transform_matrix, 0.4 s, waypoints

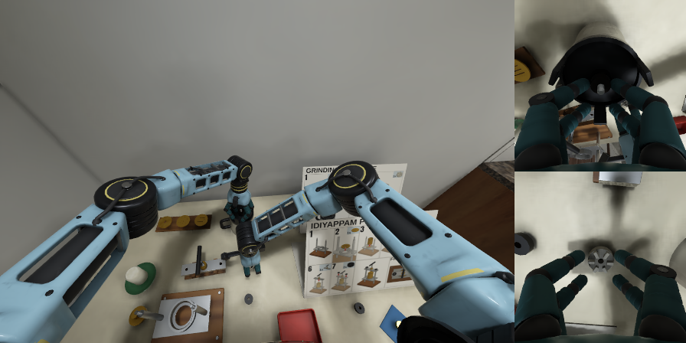R 343 -2 35, 1 0 -100, 99 14 1, 35, tips 19 -26 131, 19 25 131, -19 25 130, -19 -26 130. L 493 26 125, -20 7 -98, -35 -94 1, 24, tips 19 20 131, 19 -21 131, -19 -20 131, -19 20 131. Base. Head -6 46. Camera 135 -8 733, 69 -7 -72, -10 -99 0
right matrix: -0.141 0.990 0.006 0.343 0.990 0.141 0.004 -0.002 0.004 0.006 -1.000 0.035; gripper: 0.035; thumb: 0.019 -0.026 0.131; index: 0.019 0.025 0.131; middle: -0.019 0.025 0.130; ring: -0.019 -0.026 0.130
left matrix: 0.915 -0.351 -0.200 0.493 -0.344 -0.936 0.069 0.026 -0.211 0.006 -0.977 0.125; gripper: 0.024; thumb: 0.019 0.020 0.131; index: 0.019 -0.021 0.131; middle: -0.019 -0.020 0.131; ring: -0.019 0.020 0.131
base: 0.000 0.000 0.000
head: -0.101 0.798

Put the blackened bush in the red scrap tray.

right matrix: 0.367 0.930 -0.024 0.280 0.929 -0.368 -0.032 -0.036 -0.038 -0.010 -0.999 0.105; gripper: 0.029; thumb: 0.019 -0.024 0.131; middle: -0.019 0.024 0.131; ring: -0.019 -0.024 0.131
left matrix: 0.914 -0.351 -0.205 0.493 -0.344 -0.936 0.071 0.026 -0.217 0.006 -0.976 0.125; gripper: 0.022; thumb: 0.018 0.020 0.131; index: 0.019 -0.020 0.131; middle: -0.019 -0.012 0.131; ring: -0.019 0.014 0.131
base: 0.001 0.001 0.000
